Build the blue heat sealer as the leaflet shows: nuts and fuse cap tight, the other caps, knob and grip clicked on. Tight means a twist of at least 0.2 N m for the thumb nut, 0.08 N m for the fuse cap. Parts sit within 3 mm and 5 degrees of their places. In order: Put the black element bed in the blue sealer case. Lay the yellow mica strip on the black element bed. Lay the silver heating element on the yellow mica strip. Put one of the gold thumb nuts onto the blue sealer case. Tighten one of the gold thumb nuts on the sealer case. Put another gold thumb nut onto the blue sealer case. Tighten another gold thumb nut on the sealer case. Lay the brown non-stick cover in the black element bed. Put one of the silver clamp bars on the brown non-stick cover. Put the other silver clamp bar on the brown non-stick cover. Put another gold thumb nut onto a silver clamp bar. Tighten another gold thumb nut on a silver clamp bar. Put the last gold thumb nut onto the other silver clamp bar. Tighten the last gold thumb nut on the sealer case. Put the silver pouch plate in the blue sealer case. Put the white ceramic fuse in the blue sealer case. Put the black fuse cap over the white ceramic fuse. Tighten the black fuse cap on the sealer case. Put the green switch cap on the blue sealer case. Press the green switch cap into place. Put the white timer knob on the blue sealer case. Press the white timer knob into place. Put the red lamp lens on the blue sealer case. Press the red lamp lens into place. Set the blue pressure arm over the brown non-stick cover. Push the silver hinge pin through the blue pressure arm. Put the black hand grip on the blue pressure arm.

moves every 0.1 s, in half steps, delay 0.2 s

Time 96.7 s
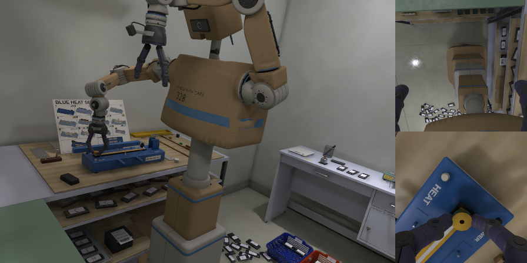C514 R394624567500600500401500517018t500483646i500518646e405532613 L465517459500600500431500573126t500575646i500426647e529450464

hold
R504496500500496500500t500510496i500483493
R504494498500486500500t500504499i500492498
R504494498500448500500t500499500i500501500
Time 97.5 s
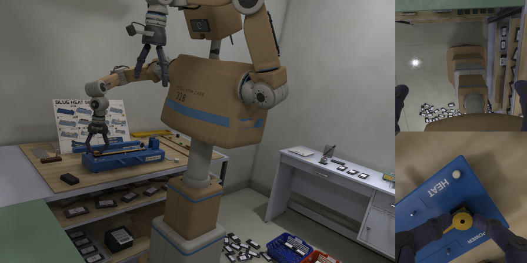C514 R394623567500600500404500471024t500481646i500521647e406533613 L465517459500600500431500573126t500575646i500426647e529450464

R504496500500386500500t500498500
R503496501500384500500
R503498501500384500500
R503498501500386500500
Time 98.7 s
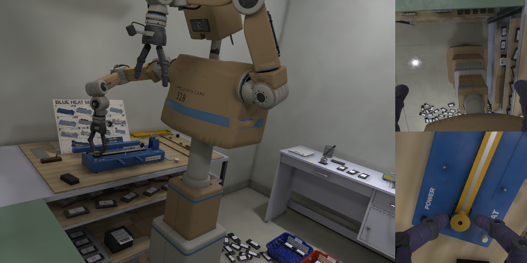C514 R394623567500600500596500472031t500476646i500524647e405532614 L465517459500600500431500573126t500575646i500426647e529450464

R502496499501384502500
R502496499500384500500
R502496499500386500500e496494495
R503496501500386500500
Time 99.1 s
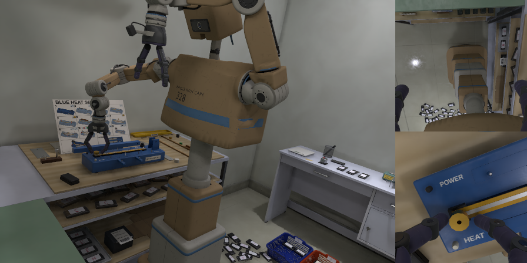C514 R394623567500600500584500554031t500476646i500524647e405531613 L465517459500600500431500573126t500575646i500426647e529450464

R503496501500386500500
R503498501500384500500
R502498499500384500500
R504496498498384501500
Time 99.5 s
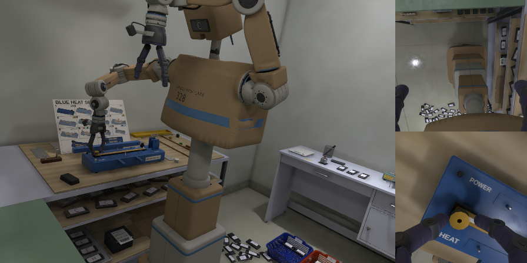C514 R394623567500600500515500599031t500476646i500524647e405530613 L465517459500600500431500573126t500575646i500426647e529450464

R504496498498392501500
R503496501501430502500
hold
R504498498500496500500
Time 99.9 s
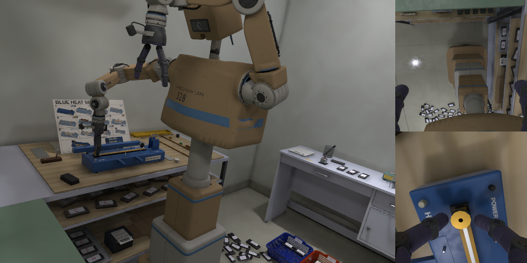C514 R394623567500600500440500580031t500476646i500524647e405530613 L465517459500600500431500573126t500575646i500426647e529450464

R504498498
hold
Rt500505500i500494500
R503498501500502500500
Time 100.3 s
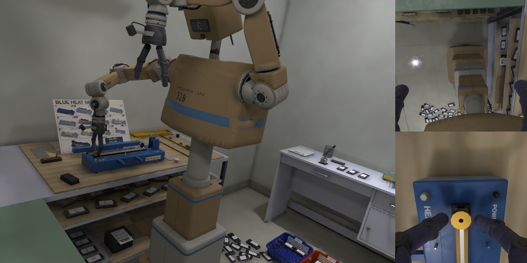C514 R394623567500600500436500577031t500476646i500524647e405530613 L465517459500600500431500573126t500575646i500426647e529450464

Rt500505500
R504500498500504500500t500505500i500494500
R504500498500506500500t500499500i500494500
R503498501500508500500t500503499i500494498
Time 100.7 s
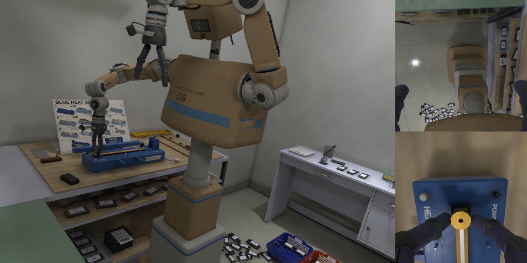C514 R394623567500600500438500578021t500481646i500519647e405530613 L465517459500600500431500573126t500575646i500426647e529450464

R503498501500518500500t500511496i500483493
R504498498500556500500t500519492i500474487
R504498498501592502500t500520491i500473486
R503498501501612502500t500520491i500472486
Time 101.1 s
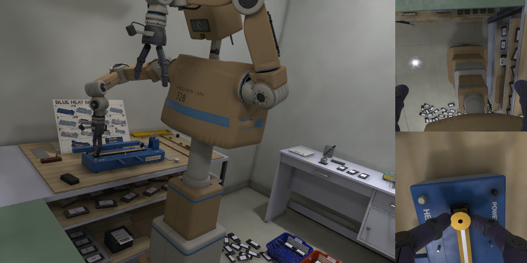C514 R394624567500600500455500589018t500482646i500516647e405531613 L465517459500600500431500573126t500575646i500426647e529450464

R503496501500616500500
R503496501500616500500
R503496503500614500500
R503496503500616500500
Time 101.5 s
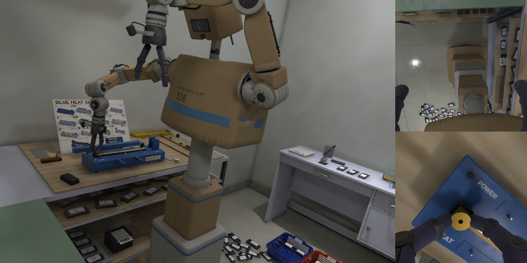C514 R394624567500600500535500594017t500483646i500516646e405531613 L465517459500600500431500573126t500575646i500426647e529450464

R503498503500614500500e497494499
R503498503500614500500
R503496503500616500500
R506496504502614499500
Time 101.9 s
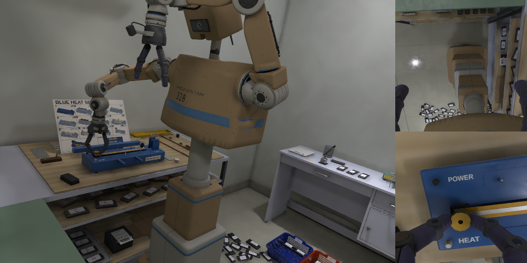C514 R394624566500600499594500535017t500483646i500516646e405531613 L465517459500600500431500573126t500575646i500426647e529450464

R506498504502614499500
R506498504502616499500
R506496504500616500500
R506496504500618500500
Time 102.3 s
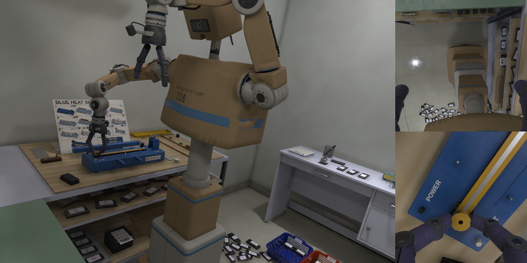C514 R394624566500600500589500454017t500483646i500516646e405532613 L465517459500600500431500573126t500575646i500426647e529450464

R508498503500614500500
R508498503501616497500
R507496501501616497500
R507496501500616500500
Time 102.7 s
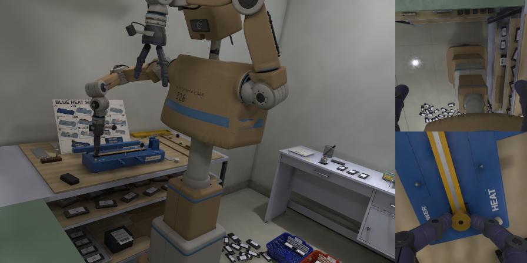C514 R394624566499600500523500403017t500483646i500516646e405532614 L465517459500600500431500573126t500575646i500426647e529450464

R507496501500614500500
R507496501499616498500
R507498501499614498500
R506496499500614500500
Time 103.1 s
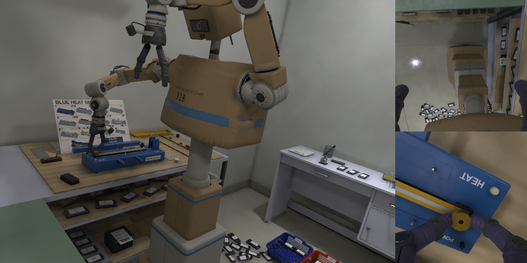C514 R394624567500600500442500419017t500483646i500517646e406533614 L465517459500600500432500573126t500575646i500426647e530450464

R506496499500610500500
R506498499500578500500
R506496499500544500500
R505496498500528500500
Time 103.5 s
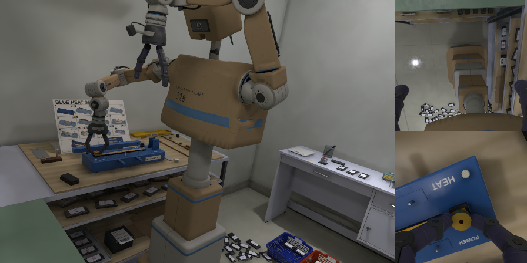C514 R394624567500600500402500479017t500483646i500517646e406534614 L465517459500600500431500573126t500575646i500426647e529450464

R505496498500524500500
R505496498500522500500
R505496498499522498500
R504496498499524498500
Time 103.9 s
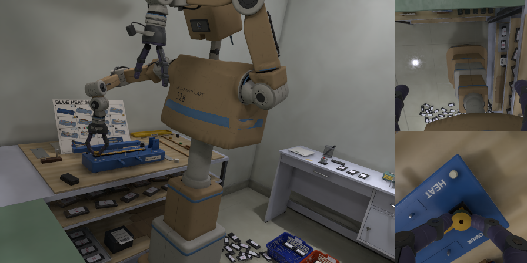C514 R394624567499600500400499498017t500483646i500517646e406534614 L465517459500600500431500573126t500575646i500426647e529450464

R504496498500524500500
R505496496498522501500e507518501
R505496498498518501500e514532502
R504496500
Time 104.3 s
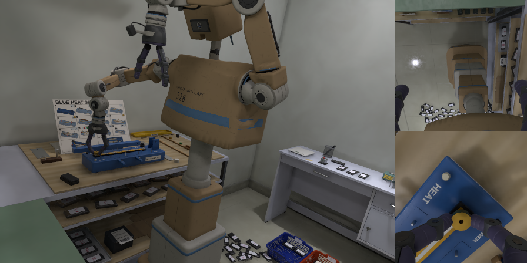C514 R394624567500600500401500516017t500483646i500517646e407536614 L465517459500600500431500573126t500575646i500426647e529450464

R504498498500502500500
R504496498
hold
R504496498500498500500t500510496i500485494
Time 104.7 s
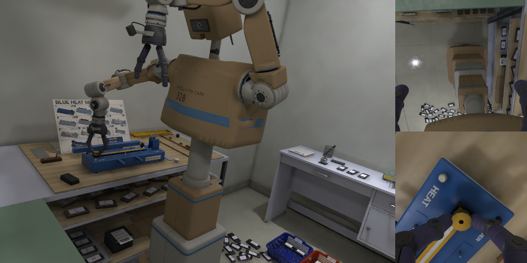C514 R394624567500600500402500520017t500483646i500517646e408538614 L465517459500600500431500573126t500575646i500426647e529450464

R504494498500494500500t500501500i500499500
R504494498500470500500t500498500i500502500e493486499
R504492498500428500500t500496500i500503500e488474497
R504494500500396500500t500494500i500505500e490476498
R504496500500384500500t500494500i500505499
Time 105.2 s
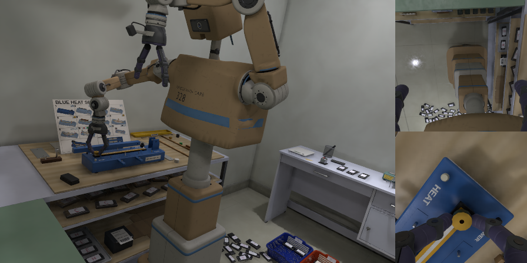C514 R394624567500600500400500504021t500481646i500519647e407536614 L465517459500600500431500573126t500575646i500426647e529450464

R504496500500384500500t500497500
R503496501500382500500i500501500
R503496501500386500500
R503498501500386500500
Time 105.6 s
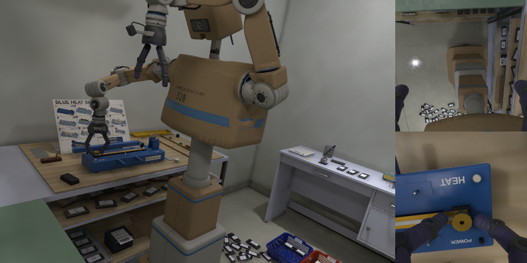C514 R394623566500600500431500428032t500476646i500524646e406534614 L465517459500600500431500573126t500575646i500426647e529450464

R504496500501386502500
R503496501501386502500
R503496501500386500500
R503498501500386500500
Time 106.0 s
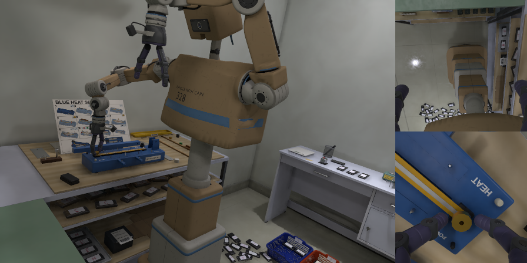C514 R394623567500600500509500400032t500476646i500524647e406533614 L465517459500600500431500573126t500575646i500426647e529450464

R503498501500384500500
R503496501500382500500
R503496501500382500500
R503496501501384502500
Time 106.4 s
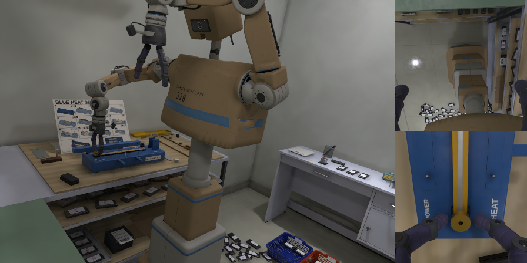C514 R394623567500600500580500440032t500476646i500524647e406533614 L465517459500600500431500573126t500575646i500426647e529450464

R503496501501384502500
R504496498500384500500
R504496498500384500500
R503498501500384500500
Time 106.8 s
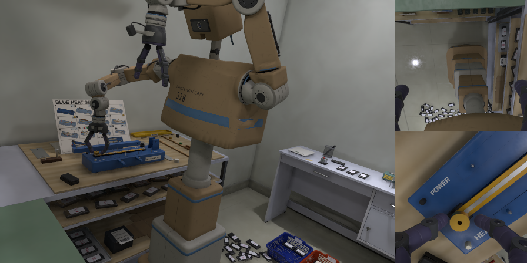C514 R394623567500600500598500521032t500476646i500524647e406532614 L465517459500600500431500573126t500575646i500426647e529450464

R503498501500382500500
R502496499500384500500
R502496499498386501500
R502496499498384501500
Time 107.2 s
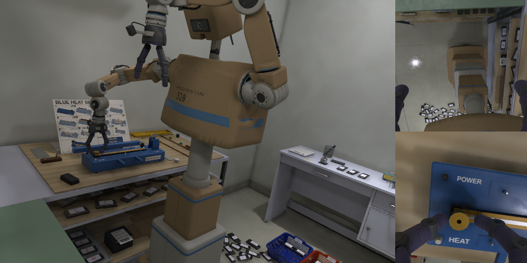C514 R394623567500600500548500588032t500476646i500524647e405532613 L465517459500600500431500573126t500575646i500426647e529450464

R504496500501386502500e495494494
R504496498501384502500
R502496499500410500500
R504498500500454500500
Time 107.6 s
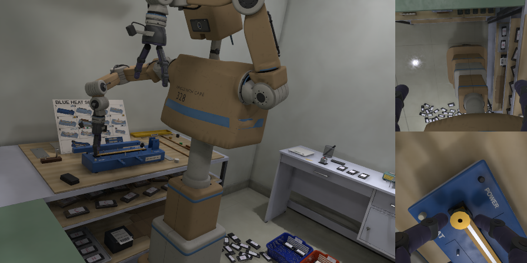C514 R394623567500600500466500594032t500476646i500524647e405531613 L465517459500600500431500573126t500575646i500426647e529450464

hold
hold
hold
R502498499t500505500i500494500
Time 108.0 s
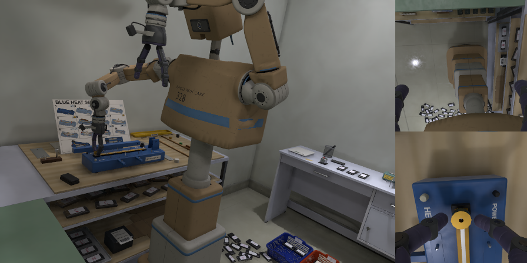C514 R394623567500600500439500579032t500476646i500524647e405531613 L465517459500600500431500573126t500575646i500426647e529450464

R502500499500502500500
R503500501500504500500i500494500
R503498501500506500500t500505500i500494500
R503498501500508500500i500494500
R504498498500518500500t500503499i500495498
